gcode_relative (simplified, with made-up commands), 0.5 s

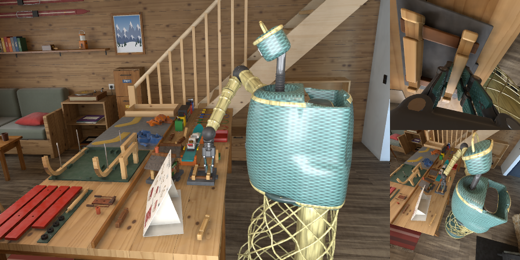R 473 -284 60, -3 18 -98, -99 -16 0, 21. Base. Camera -13 1488 951, 29 -90 -32, -96 -29 -4

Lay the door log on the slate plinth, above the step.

G91 G1 X0.1 Y0.1 Z-1.1 A0.0 B0.0 C0.0 S13.4
